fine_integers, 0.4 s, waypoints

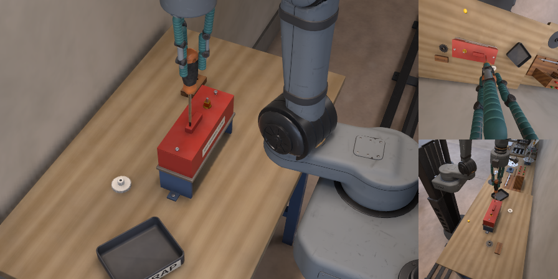R 458 -58 344, 0 0 -100, -82 57 0, 31. Base. Camera 70 694 1059, 28 -61 -74, -91 -42 0
45819,-5810,34414,-14556,27792,13,3092,0,0,0

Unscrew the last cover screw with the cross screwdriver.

45614,-2788,34352,-2179,31279,-11,1969,-1,4,1
